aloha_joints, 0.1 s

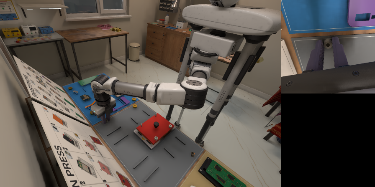R joints -26 99 97 91 82 83 17, 768 -178 14, 0 1 -100, -99 -17 0, 17. Torso joints 528. Base. Camera 975 260 556, -57 -55 -61, -73 68 7
[-0.455, 1.724, 1.700, 1.581, 1.423, 1.444, 0.296, 0.16, 0.528, 0.000, 0.000, 0.000]

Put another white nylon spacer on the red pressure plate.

[-0.454, 1.725, 1.700, 1.581, 1.423, 1.445, 0.296, 0.08, 0.528, 0.000, 0.000, 0.000]
